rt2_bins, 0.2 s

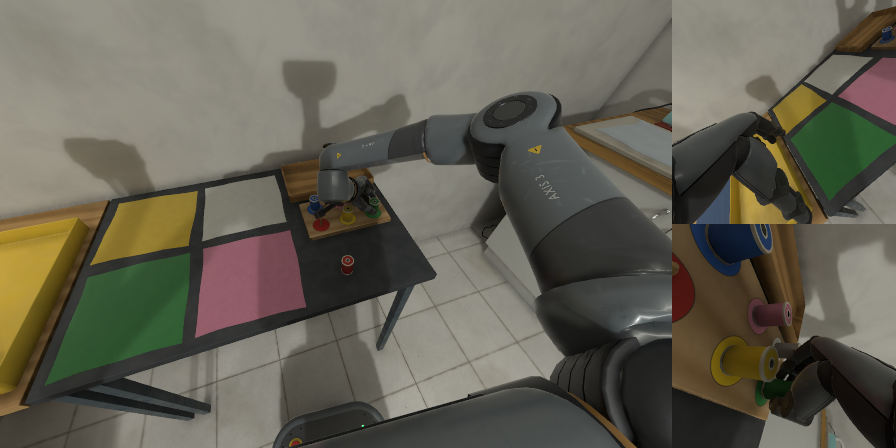R 639 -236 34, -13 -67 -73, 98 -18 -1, 24, tips 18 25 123, 25 65 124, 6 66 124, -14 43 56. L 341 501 231, 0 0 -100, -100 0 0, 96, tips 17 13 122, 29 -106 123, 6 -107 125, -18 -107 121. Base. Head -12 48. Camera 127 -16 553, 65 -14 -74, -21 -98 0

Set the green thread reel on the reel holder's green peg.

0 128 128 125 128 128 128 230 128 128 128 128 128 128 128 128 128 128 128 128 128 128 128 128 128 128 0 128 128 128 128 128 128 128 128 128 128 128 128 128 128 128 128 128
